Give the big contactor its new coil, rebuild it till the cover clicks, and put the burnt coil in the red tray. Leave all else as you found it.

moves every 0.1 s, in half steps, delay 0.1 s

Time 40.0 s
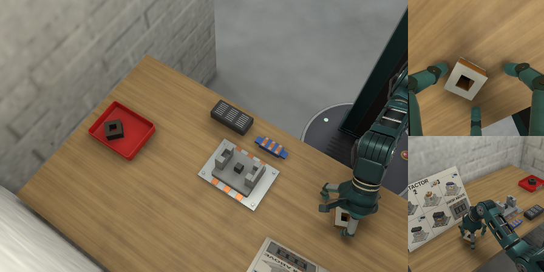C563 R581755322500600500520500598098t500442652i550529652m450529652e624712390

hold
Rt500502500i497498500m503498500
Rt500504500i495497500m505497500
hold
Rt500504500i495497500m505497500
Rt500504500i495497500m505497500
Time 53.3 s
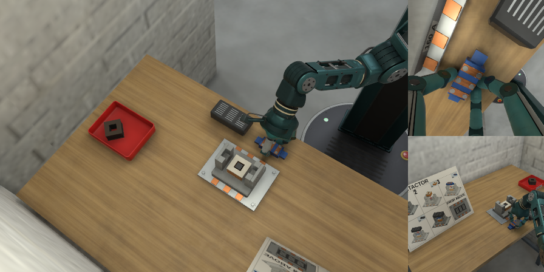C563 R539756375500600501557500582025t500458653i508504653m490506652e611713409

Rt500510498i490494493m511493494
Rt500510498m510494494
Rt500510498i490494494
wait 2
R498474499
R497446497
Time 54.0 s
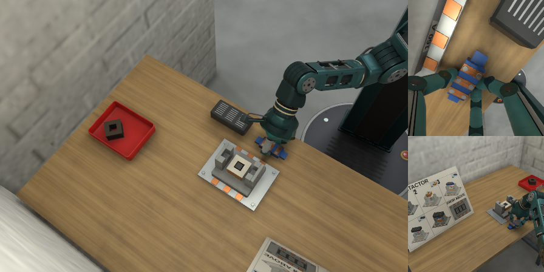C563 R539757375500600501557500582020t500459653i506504652m494504651e611713409

R483418486
R468410475497500501500
R446416458497498501500
R429434446497498501500
R419450439497498501500
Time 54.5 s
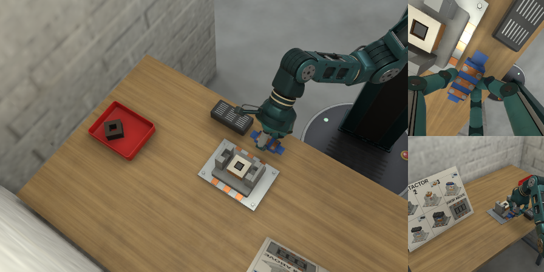C563 R533738370499600499556501583020t500459653i506504652m494504651e601706405

R419464437496498501500
R440492452
R461514469497500503500
R483520486
hold
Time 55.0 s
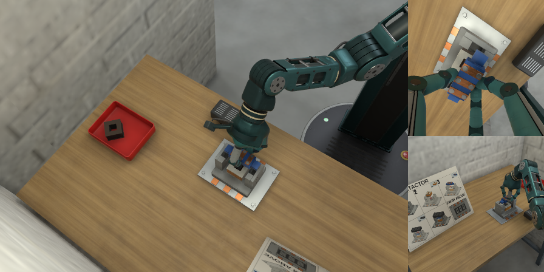C563 R516733357499600498555503583020t500459653i506504652m494504651e586690397

hold
hold
R499506502499500502500
R497512501497500503500
R499520502
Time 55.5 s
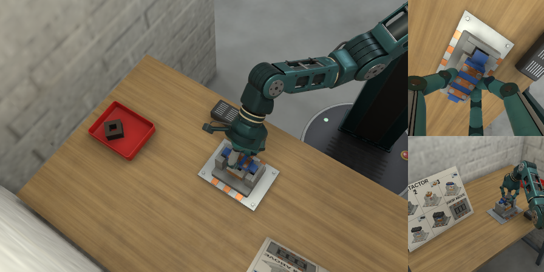C563 R515734356497600497555504583020t500459653i506504652m494504651e586690397

R500524500
R500526500
R500522500
R502514501
hold
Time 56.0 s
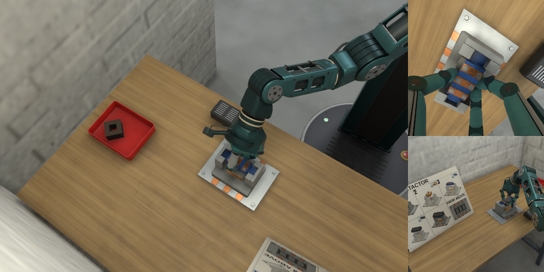C563 R515740356497600496555505583020t500459653i506504652m494504651e587692397

hold
R500500500t500505499i495497497m505497497
Rt500501500i499500500m501500500
R500498500t500499500i501500500m499500500
R500496500t500498500i501501500m498501500
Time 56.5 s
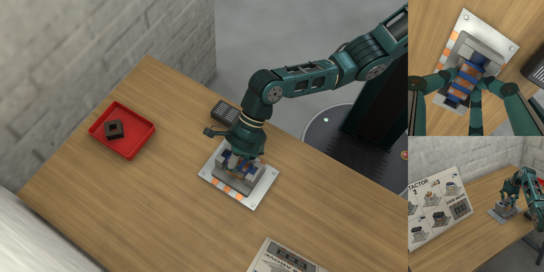C563 R515741356496600496555506583022t500458653i507504652m493504652e588692397

Rt500498500i502501500m498501500
R500492500t500498500i503502500m497501500
R499474502t500493500i513507500m488507501
R500454508t500488500i521512500m479512501
R496456539503502499500t500483500i528516500m471516501
